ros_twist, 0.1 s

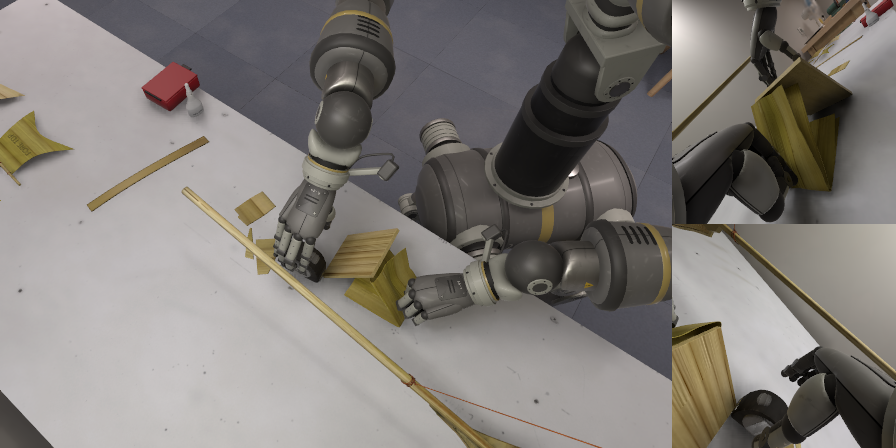R 562 254 843, 5 1 -100, 59 81 4, 71, tips 13 -3 105, 17 80 107, 3 82 105, -10 83 102, -24 82 89. L 423 342 770, 34 -1 -94, -94 1 -34, 0, tips 18 -37 67, 16 -31 100, 5 -36 62, -8 -33 55, -18 -32 50. Camera 578 566 1466, -8 -48 -87, -99 14 1

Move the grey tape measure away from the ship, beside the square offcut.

right_twist: {linear: {x: 0.023, y: -0.014, z: -0.077}, angular: {x: 0.01, y: 0.06, z: -0.03}}
right_gripper: {position: 0.066}
right_thumb: {thumb_x: 0.001, thumb_y: 0.082, thumb_z: 0.015}
right_index: {index_x: -0.010, index_y: -0.030, index_z: 0.010}
right_middle: {middle_x: 0.001, middle_y: -0.020, middle_z: 0.000}
right_ring: {ring_x: 0.000, ring_y: 0.000, ring_z: 0.000}
right_little: {little_x: 0.000, little_y: 0.000, little_z: 0.000}
left_twist: {linear: {x: 0.001, y: -0.001, z: 0.000}, angular: {x: 0.00, y: 0.00, z: 0.00}}
left_gripper: {position: 0.000}
left_thumb: {thumb_x: 0.000, thumb_y: 0.000, thumb_z: 0.000}
left_index: {index_x: 0.000, index_y: 0.000, index_z: 0.000}
left_middle: {middle_x: 0.000, middle_y: 0.000, middle_z: 0.000}
left_ring: {ring_x: 0.000, ring_y: 0.000, ring_z: 0.000}
left_little: {little_x: 0.000, little_y: 0.000, little_z: 0.000}
